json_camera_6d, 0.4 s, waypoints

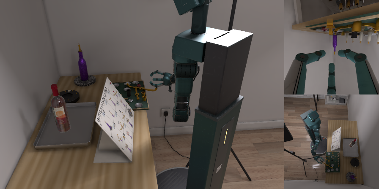R 75 -109 1680, -88 -3 46, -46 -2 -89, 41, tips 0 -28 153, 25 14 152, -25 14 152. Base. Camera 901, -2 -85 -52
{"arm": {"position": [0.075, -0.109, 1.680], "rotation": [-0.039, 0.999, -0.003, -0.464, -0.021, -0.885], "gripper": 0.041, "thumb": [0.000, -0.028, 0.153], "index": [0.025, 0.014, 0.152], "middle": [-0.025, 0.014, 0.152]}, "base": [0.000, 0.000, 0.000]}

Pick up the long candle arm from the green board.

{"arm": {"position": [0.075, -0.043, 1.723], "rotation": [-0.055, 0.998, 0.012, -0.434, -0.013, -0.901], "gripper": 0.040, "thumb": [0.000, -0.029, 0.153], "index": [0.025, 0.014, 0.152], "middle": [-0.024, 0.015, 0.152]}, "base": [0.000, 0.000, 0.000]}
